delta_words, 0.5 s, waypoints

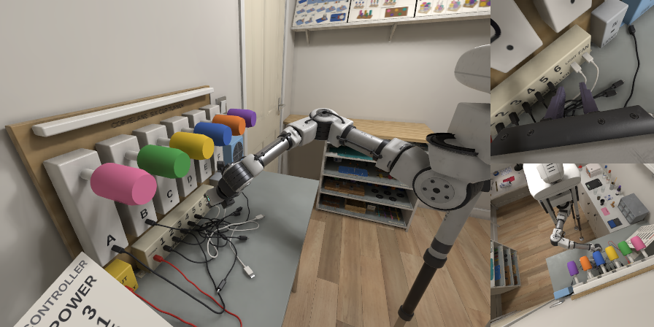R -119 460 644, -41 75 52, 80 1 61, 28. Base. Camera 1391, -1 43 90, 100 2 0

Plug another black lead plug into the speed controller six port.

R right 36 down 11 away 31 tipnear 6 cw 33 tipright 2 B500500500
